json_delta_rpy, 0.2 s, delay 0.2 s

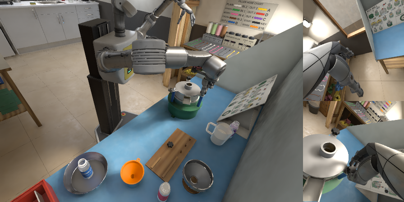R 621 -92 985, 0 -1 -100, 23 97 -1, 23, tips 15 31 134, 26 70 135, 7 71 135, -11 44 63. L 385 555 1197, 0 0 -100, -100 0 0, 104, tips 9 10 133, 25 -112 135, 7 -113 135, -11 -113 131. Base. Camera 501 -834 1464, -19 74 -65, 95 30 7

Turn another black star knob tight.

{"right": {"position": {"x": 0.2, "y": -0.9, "z": 0.0}, "rotation": {"roll": 0.0, "pitch": 0.1, "yaw": -11.4}, "grip": 0.08, "thumb": {"thumb_x": 0.0, "thumb_y": -1.3, "thumb_z": 0.6}, "ring": {"ring_x": 0.0, "ring_y": 1.5, "ring_z": -0.8}}, "left": {"position": {"x": 0.4, "y": -0.2, "z": 0.0}}}
